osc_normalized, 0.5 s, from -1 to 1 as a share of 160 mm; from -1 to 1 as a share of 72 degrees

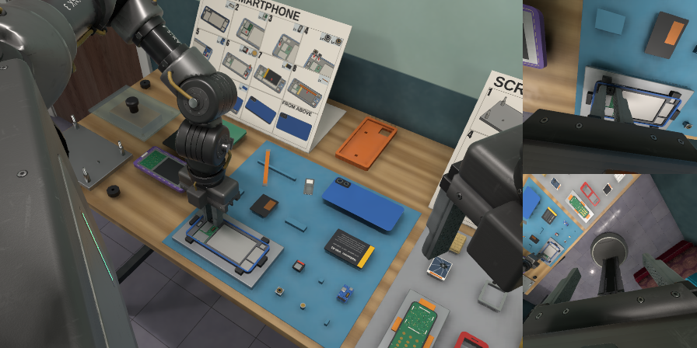R 374 -96 482, 0 0 -100, 0 -100 0, 110. L 323 413 31, 0 0 -100, 49 -87 0, 14. Base. Camera 162 -170 787, 29 62 -73, 90 -43 -1

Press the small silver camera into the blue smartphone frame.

[0.000, 0.000, 0.000, 0.000, 0.000, 0.000, -1.00, 0.000, 0.003, 0.035, 0.000, 0.000, 0.000, 0.74, 0.000, 0.000, 0.000]
